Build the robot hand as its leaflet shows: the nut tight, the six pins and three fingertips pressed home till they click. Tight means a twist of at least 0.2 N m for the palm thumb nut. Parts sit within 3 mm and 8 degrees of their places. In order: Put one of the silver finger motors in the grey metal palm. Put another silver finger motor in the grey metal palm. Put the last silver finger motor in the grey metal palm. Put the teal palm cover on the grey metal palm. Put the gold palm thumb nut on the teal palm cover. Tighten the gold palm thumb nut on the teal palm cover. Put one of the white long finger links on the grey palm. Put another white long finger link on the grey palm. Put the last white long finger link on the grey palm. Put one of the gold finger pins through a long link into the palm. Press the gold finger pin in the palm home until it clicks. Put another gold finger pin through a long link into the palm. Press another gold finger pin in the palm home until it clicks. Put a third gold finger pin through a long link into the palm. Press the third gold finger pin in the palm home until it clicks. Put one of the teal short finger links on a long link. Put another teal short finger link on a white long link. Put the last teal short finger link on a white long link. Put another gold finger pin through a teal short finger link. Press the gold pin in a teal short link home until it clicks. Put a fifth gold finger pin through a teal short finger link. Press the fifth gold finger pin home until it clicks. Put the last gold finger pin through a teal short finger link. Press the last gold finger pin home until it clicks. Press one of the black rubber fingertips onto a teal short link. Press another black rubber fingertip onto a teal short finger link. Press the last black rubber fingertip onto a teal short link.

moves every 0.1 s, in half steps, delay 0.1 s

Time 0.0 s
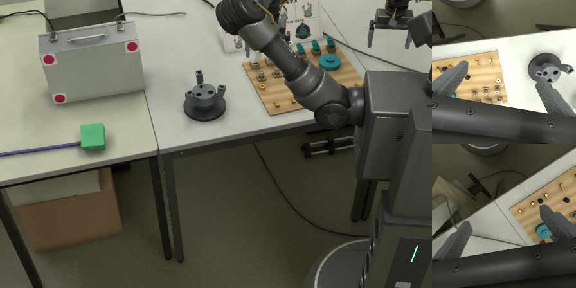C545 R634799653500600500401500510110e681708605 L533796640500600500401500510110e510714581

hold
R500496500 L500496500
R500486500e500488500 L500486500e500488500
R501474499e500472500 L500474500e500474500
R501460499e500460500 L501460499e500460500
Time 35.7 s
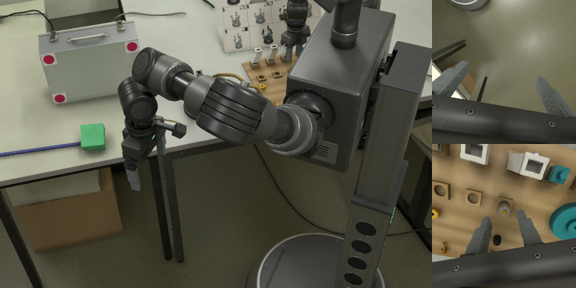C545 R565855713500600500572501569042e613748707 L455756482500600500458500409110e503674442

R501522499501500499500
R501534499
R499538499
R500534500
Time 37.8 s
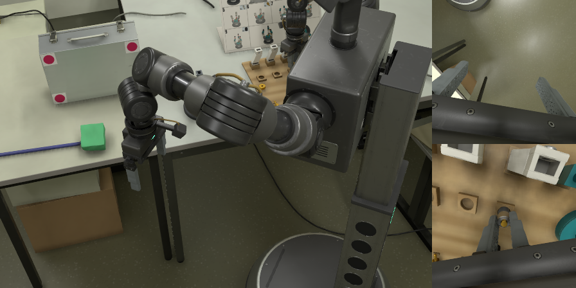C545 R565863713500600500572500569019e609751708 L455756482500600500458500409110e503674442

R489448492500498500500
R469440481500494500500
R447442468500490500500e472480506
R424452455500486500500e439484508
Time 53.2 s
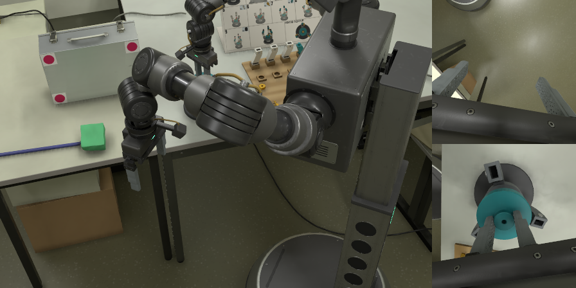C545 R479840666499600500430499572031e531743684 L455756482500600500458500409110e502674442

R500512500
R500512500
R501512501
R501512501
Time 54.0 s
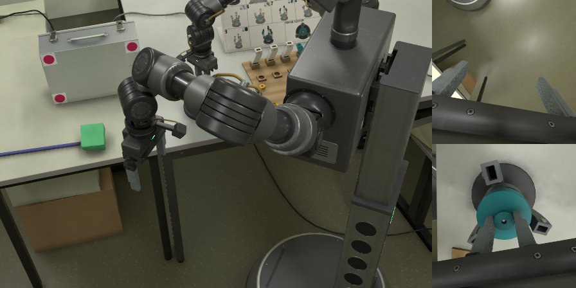C545 R479845667499600500430499572031e530746683 L455756482500600500458500409110e502674442

R500512500
R500512500
R500508500
R500506500
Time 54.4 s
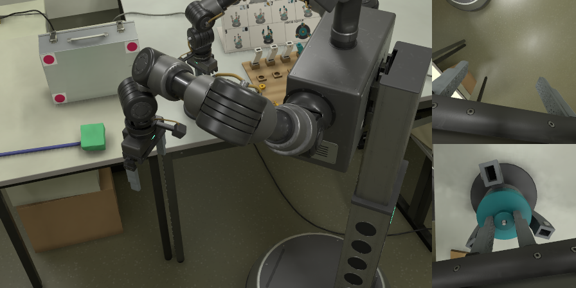C545 R479848666499600500430499572031e530748683 L455756482500600500458500409110e502674442

hold
hold
R500502500500500500519
hold
hold
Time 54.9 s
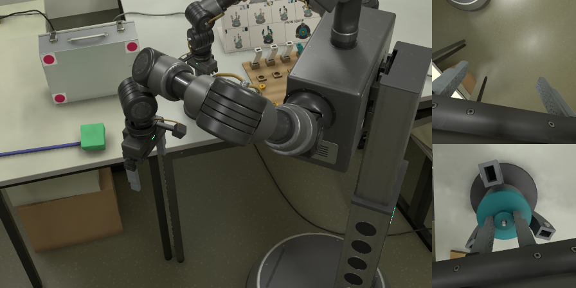C545 R479848666500600500430500572031e530749682 L455756482500600500458500409110e502674442

hold
hold
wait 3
R501490499
R503478500
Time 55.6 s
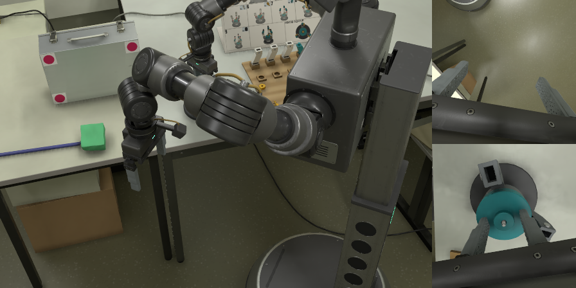C545 R479848666500600500430500572050e529749682 L455756482500600500458500409110e502674442

R506460503
R513452507500498500500
R531456514499496499500
R553470523499494499496
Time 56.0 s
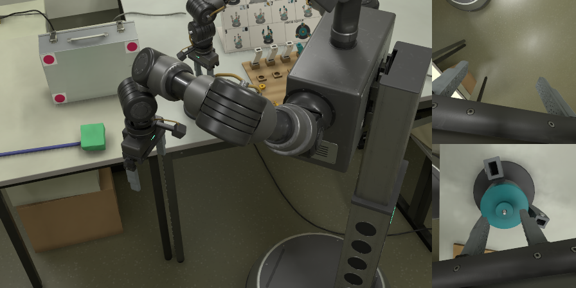C545 R481840667499600500429499571050e532744684 L455756482500600500458500409110e502674442

R577494533500492500500
R597518541500488500500
R607536545499488499500
R608542546499488499500
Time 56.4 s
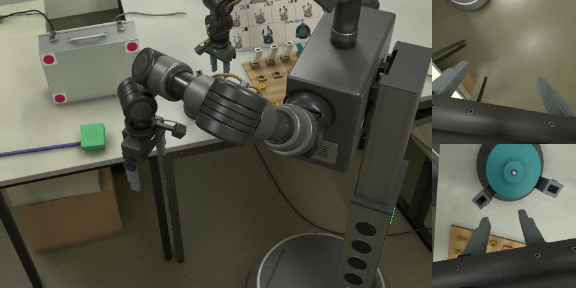C545 R497840674499600500425499566046e544742694 L455756482500600500458500409110e502674442

R608546546500488500500e588516544
R607548545500488500500
R603552543500488500500
R594554538500490500500
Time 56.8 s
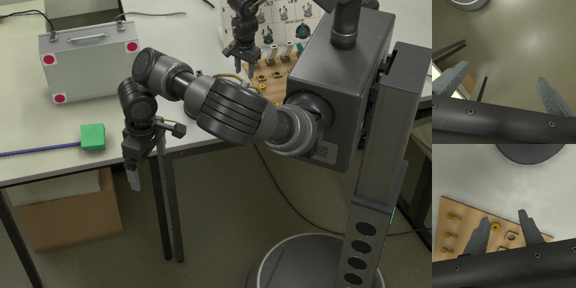C545 R517849682500600500420500560046e563745703 L455756482500600500458500409110e503674442

R576552531499492499500
R551546522499494499500
R527536512500496500500
R513528504
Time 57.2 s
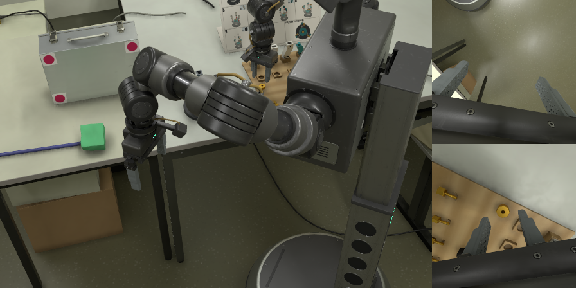C545 R533860689500600499416501555046e576751707 L455756482500600500458500409110e503674442

R503514500
hold
hold
R500508500500498500500
R497518500500496500500
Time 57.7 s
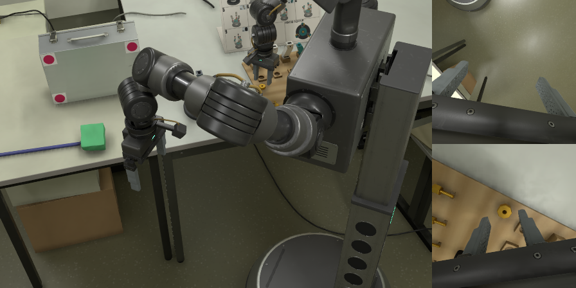C545 R534863689500600500416500555046e577753707 L455756482500600500458500409110e503674442

R497532500500496500500
R499536501500496500500
R500530500
R500520500
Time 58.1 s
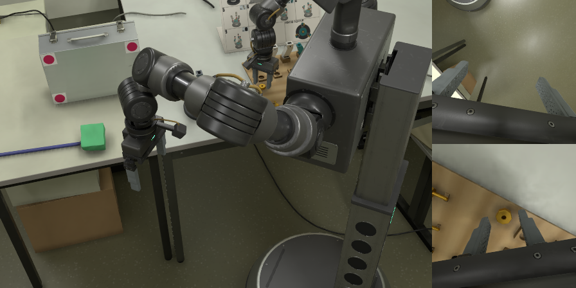C545 R534868689500600499415500552046e575756706 L455756482500600500458500409110e503674442

R501510499
hold
hold
R499500501500500500460
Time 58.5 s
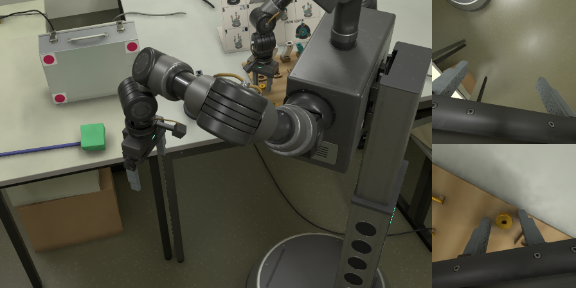C545 R534871689500600499414500552046e574758705 L455756482500600500458500409110e503674442

R499500501500500500460
R500500500500500500460
R500500500500500500473
hold
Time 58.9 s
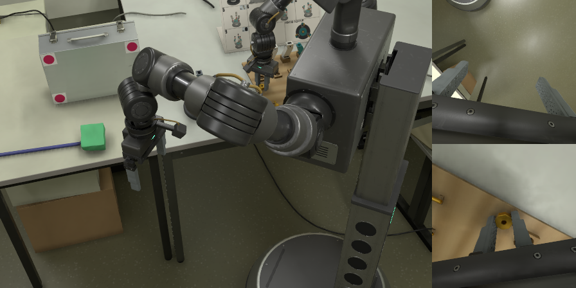C545 R534871689500600499414500552024e574758705 L455756482500600500458500409110e503674442

hold
R501488499
R499476499
R491458497501498501500
R483444492501496499500e492464503
